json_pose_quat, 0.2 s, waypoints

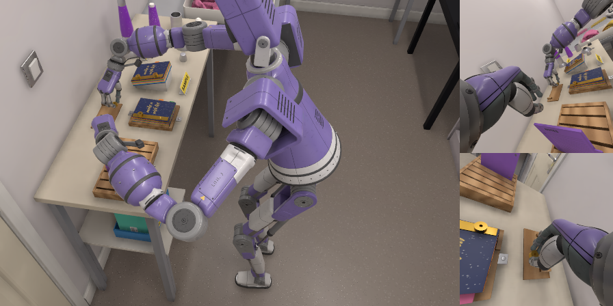R 637 -166 904, 1 -1 -100, 42 91 0, 13, tips 15 31 124, 23 59 125, 7 60 125, -10 41 59. L 518 127 1056, 24 -39 -89, -47 75 -46, 13, tips 15 -33 124, 24 -61 125, 7 -61 125, -10 -40 66. Base. Camera 27 939 2012, 8 -64 -77, -99 -15 2
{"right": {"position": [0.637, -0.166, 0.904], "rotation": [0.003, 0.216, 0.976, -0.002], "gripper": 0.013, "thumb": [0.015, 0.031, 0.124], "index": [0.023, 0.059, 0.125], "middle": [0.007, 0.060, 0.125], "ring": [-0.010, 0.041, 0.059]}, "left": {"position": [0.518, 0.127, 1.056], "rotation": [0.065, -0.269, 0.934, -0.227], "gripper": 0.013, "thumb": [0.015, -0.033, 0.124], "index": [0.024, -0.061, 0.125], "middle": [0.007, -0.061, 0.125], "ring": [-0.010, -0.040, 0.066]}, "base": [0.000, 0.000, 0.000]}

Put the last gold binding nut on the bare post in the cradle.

{"right": {"position": [0.593, -0.156, 0.923], "rotation": [-0.001, 0.094, 0.996, 0.002], "gripper": 0.000, "thumb": [0.016, 0.042, 0.121], "index": [0.023, 0.055, 0.123], "middle": [0.006, 0.055, 0.123], "ring": [-0.010, 0.042, 0.056]}, "left": {"position": [0.518, 0.128, 1.056], "middle": [0.006, -0.060, 0.125]}}
